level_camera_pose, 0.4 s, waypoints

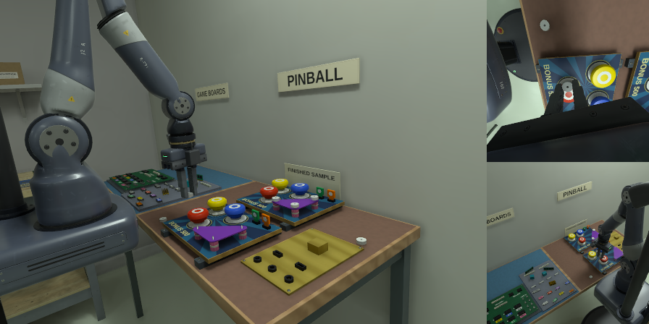R -164 222 740, 0 100 1, 66 0 75, 19. Base. Camera 312, -2 21 98, 100 9 0
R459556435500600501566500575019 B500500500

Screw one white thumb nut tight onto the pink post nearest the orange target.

R482558413500600500539500592000
